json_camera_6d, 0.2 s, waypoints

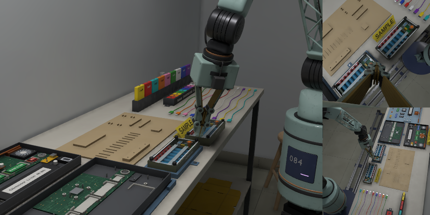R 122 68 1214, -17 88 45, 97 7 24, 0. Base. Camera 1299, 2 -96 -28
{"arm": {"position": [0.122, 0.068, 1.214], "rotation": [-0.178, -0.475, 0.861, 0.969, 0.068, 0.238], "gripper": 0.000}, "base": [0.000, 0.000, 0.000]}

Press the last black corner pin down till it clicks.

{"arm": {"position": [0.119, 0.066, 1.217], "rotation": [0.112, -0.366, 0.924, 0.990, 0.118, -0.074], "gripper": 0.000}, "base": [0.000, 0.000, 0.000]}
